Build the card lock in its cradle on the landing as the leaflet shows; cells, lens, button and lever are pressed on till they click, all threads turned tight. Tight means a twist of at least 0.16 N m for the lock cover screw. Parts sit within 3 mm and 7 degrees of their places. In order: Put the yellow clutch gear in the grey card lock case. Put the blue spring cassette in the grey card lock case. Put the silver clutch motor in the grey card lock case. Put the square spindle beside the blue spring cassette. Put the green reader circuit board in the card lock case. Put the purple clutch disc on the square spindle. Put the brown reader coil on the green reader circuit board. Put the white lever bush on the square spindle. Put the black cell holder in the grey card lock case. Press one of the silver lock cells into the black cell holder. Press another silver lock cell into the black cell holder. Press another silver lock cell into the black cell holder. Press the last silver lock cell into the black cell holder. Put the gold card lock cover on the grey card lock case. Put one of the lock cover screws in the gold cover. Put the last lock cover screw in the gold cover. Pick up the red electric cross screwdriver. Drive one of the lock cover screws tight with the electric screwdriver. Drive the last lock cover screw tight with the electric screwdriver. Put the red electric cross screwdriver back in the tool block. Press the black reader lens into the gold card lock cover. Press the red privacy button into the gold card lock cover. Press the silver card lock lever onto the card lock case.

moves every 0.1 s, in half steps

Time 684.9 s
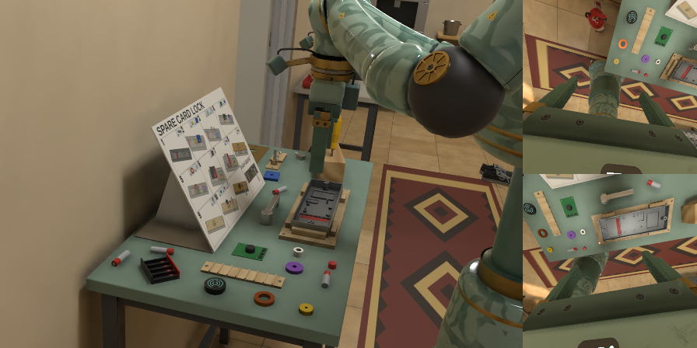C522 R551580542500600500522500598110e609543504 L533575456500600500521500598110e554530386

hold
L499500498
L493498490498502501500
L484498477498504504500e487490478
L477496463499508506500e478480462
L468494447497512507500e473472448
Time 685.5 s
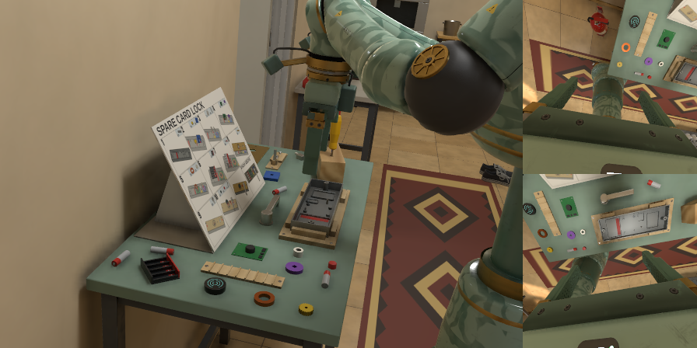C522 R551580542500600500522500598110e609543504 L529575451497600499524502597110e551528382

L459490431495514506500e468464437
L456486419495514506500e468454425
L454482405495516506500e471442413
L456476392493516507500e478430406
R502498499 L461470384493514505500e486422403
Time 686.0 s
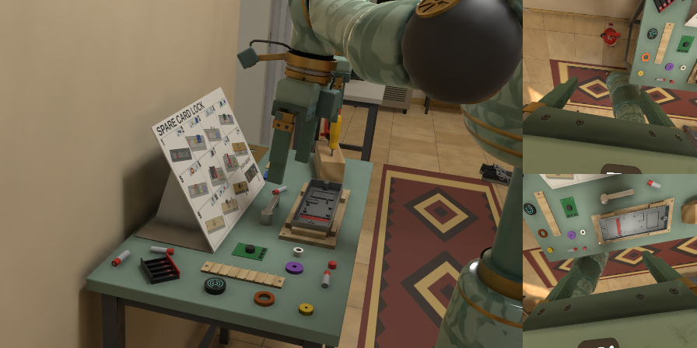C522 R550580542500600500522500598110e609543504 L517571427490599495538509592110e544513360

L468464376494514502500e498416399
L478460374494512502500e513412399
L489456376496510501500e528410400
L502454380499506498500e541412408
L513454389502504499500e556418415
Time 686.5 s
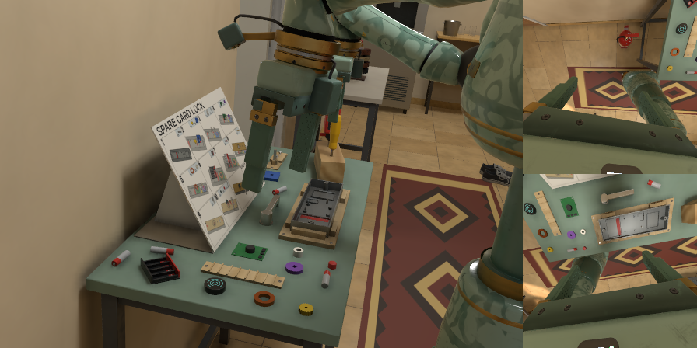C522 R551580542500600500522500598110e609543504 L512560392488599493548513587110e549489332

L522454402504502499500e567426424
L528458415507500500500e573438437
L533464431509498499500e573446447
L533468446510498500500
L530474459510498500500
